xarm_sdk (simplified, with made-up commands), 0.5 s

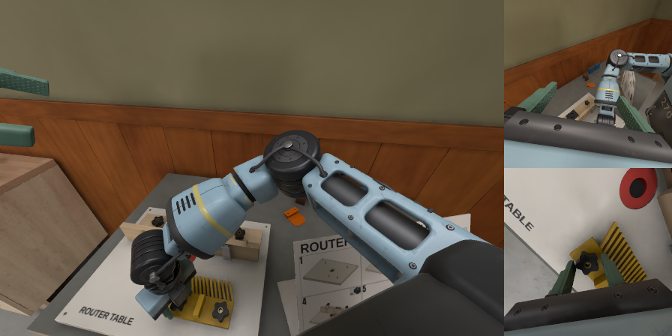R 344 75 56, 0 0 -100, 60 -80 0, 47. L 401 140 526, 25 -88 -40, -96 -17 -21, 110. Base. Camera 105 -30 592, 77 -28 -57, -34 -94 0
right.set_servo_cartesian([343.7, 75.4, 56.3, 180.0, -0.1, 36.8])
right.set_gripper_position(367)
left.set_servo_cartesian([400.8, 140.1, 526.1, -152.8, -63.0, -104.4])
left.set_gripper_position(850)
base.move(0.0, 0.0, 0.0)

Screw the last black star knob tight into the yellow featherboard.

right.set_servo_cartesian([343.7, 75.2, 56.7, 179.9, -0.1, 104.5])
left.set_servo_cartesian([400.9, 139.9, 526.1, -152.9, -63.0, -104.4])
base.move(0.0, 0.1, 0.0)
